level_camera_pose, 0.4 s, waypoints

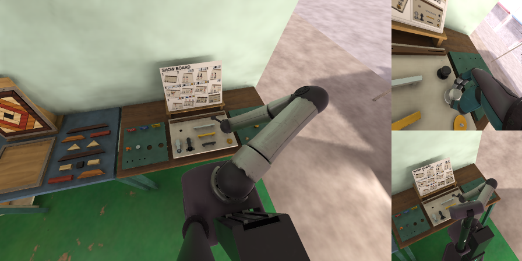R 220 821 480, -2 100 1, 58 0 81, 25, tips 14 24 124, 23 63 125, 6 66 125, -10 43 56, -22 42 51. Base. Head -12 60. Camera 1751, 0 87 50, 100 0 0
R555705370498600501558500581025t500500500i500500500m500500500r500500500l500500500 B500500500 E500500

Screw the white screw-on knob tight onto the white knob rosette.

R555705370500600500600500493010t503514497i500498499m500496498
